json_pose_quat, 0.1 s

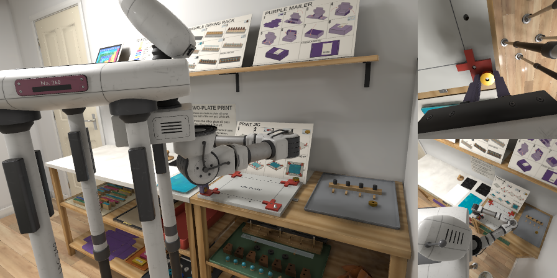R 260 343 843, 0 0 -100, -57 -82 0, 29. Base. Camera 238 -739 1326, 5 97 -23, 99 -7 -7
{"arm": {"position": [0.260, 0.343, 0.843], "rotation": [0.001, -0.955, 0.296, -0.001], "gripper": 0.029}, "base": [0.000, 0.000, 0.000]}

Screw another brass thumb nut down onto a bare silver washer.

{"arm": {"position": [0.261, 0.344, 0.842], "rotation": [0.003, -0.859, 0.511, 0.003], "gripper": 0.018}}
